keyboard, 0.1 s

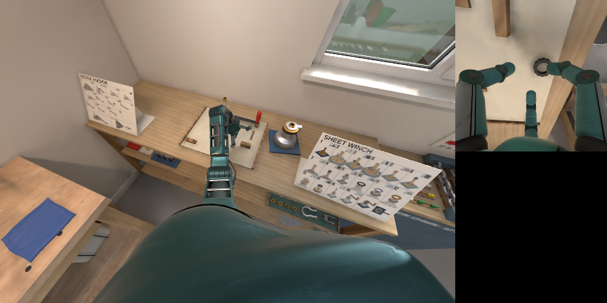R 14 656 523, 0 100 0, -71 0 -70, 56, tips 0 -37 152, 31 18 152, -31 18 152. Base. Camera 768, 0 83 56, 100 0 0

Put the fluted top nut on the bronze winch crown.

> a8 f12 s5 e2 z5
